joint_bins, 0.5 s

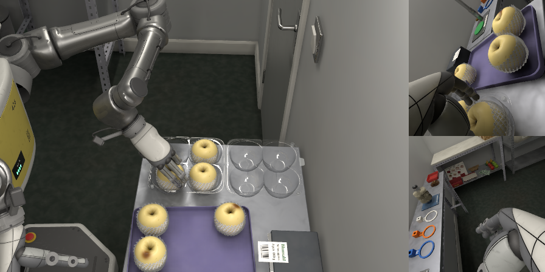R joints 67 129 -34 135 -88 100 -8, 355 -473 272, 76 -13 -64, -45 -82 -36, 104, tips 9 -10 133, 25 112 135, 7 113 135, -11 113 131. L joints 93 40 -71 122 -125 80 -129, 504 -28 67, 31 21 -93, -66 75 -5, 87, tips 10 0 134, 26 -103 136, 7 -103 135, -11 -43 72. Torso joints 585. Base. Camera 580 -837 1023, 2 70 -71, 100 -2 0

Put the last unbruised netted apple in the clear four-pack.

128 128 127 128 128 127 128 255 128 128 128 128 128 128 128 128 128 128 128 128 151 114 138 112 150 147 137 223 128 129 128 128 127 128 128 127 128 128 128 128 128 128 128 128
